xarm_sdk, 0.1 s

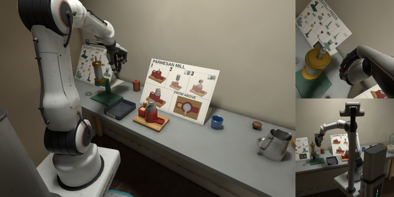R 664 83 1015, 1 -2 -100, 100 3 1, 15, tips 22 48 176, 34 86 178, 9 83 177, -14 61 79, -31 60 72. Base. Camera -266 -343 1388, 84 20 -51, 22 -98 -1
arm.set_servo_cartesian([663.8, 83.4, 1015.2, 179.6, 1.2, 91.7])
arm.set_gripper_position(94)
arm.move_thumb(22.2, 48.2, 175.8)
arm.move_index(33.9, 85.9, 177.6)
arm.move_middle(9.2, 83.4, 177.3)
arm.move_ring(-14.0, 61.2, 79.3)
arm.move_little(-31.3, 59.8, 72.3)
base.move(0.0, 0.0, 0.0)

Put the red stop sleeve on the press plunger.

arm.set_servo_cartesian([654.0, 109.5, 1071.8, 180.2, 1.1, 93.7])
arm.set_gripper_position(1)
arm.move_thumb(22.8, 57.6, 172.9)
arm.move_index(32.8, 80.0, 175.8)
arm.move_middle(9.0, 79.3, 175.5)
arm.move_ring(-14.3, 60.9, 79.4)
arm.move_little(-30.8, 59.8, 72.3)
